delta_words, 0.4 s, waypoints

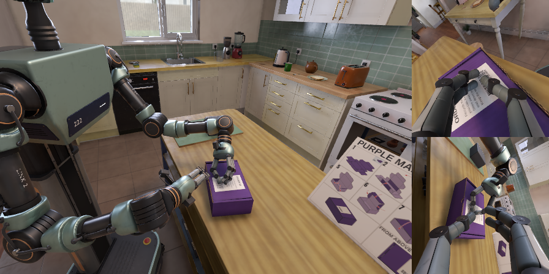R -6 456 481, 47 35 81, 49 -87 9, 16, tips 0 -17 146, 12 16 147, -12 16 146. L 73 533 561, -9 57 -82, -83 42 38, 3, tips 0 9 145, 12 -10 147, -12 -12 147. Base. Camera 1473, 1 52 85, 100 -3 0

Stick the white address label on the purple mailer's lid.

R up 4 near 4 tipleft 1 open 1t500499499i500500500m500499500 L up 20 away 10 tipaway 1 tipleft 1 open 1t500503501i500498499m500503500 B500500499
